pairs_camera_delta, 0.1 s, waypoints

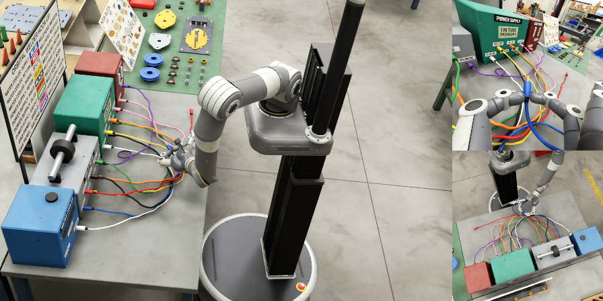R -215 0 1971, -51 -29 81, 81 -48 34, 7, tips 0 -17 158, 30 125 157, 0 13 161, -30 126 155. Base. Camera 1490, 9 -73 -67

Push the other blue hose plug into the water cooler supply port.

position x=-34 y=+66 z=-71 rotation rx=-0.1 ry=-7.1 rz=-6.8 grip=-7 thumb thumb_x=+0 thumb_y=+15 thumb_z=-10 index index_x=+0 index_y=+2 index_z=-2 middle middle_x=+0 middle_y=-28 middle_z=-20 ring ring_x=+0 ring_y=+0 ring_z=+0 | base forward=+0 left=+0 turn_left=+0.0
